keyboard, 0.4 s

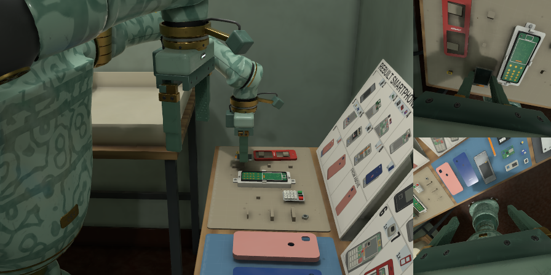R -32 266 669, 0 100 0, -32 0 -95, 110. L 83 533 1145, 0 100 0, -8 0 -100, 36. Base. Camera 575, -1 39 92, 100 2 0

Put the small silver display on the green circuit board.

L> d51 r1 s61 i1 x1
